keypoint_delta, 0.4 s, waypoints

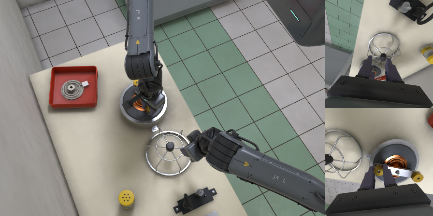R -1 1117 512, 0 100 0, -74 0 67, 25. L 129 1051 348, -22 94 26, -76 0 -65, 39. Base. Camera 1219, 3 91 42, 100 -4 0

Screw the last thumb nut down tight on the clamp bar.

R500500500466500510534500490 L500500500 B500500500
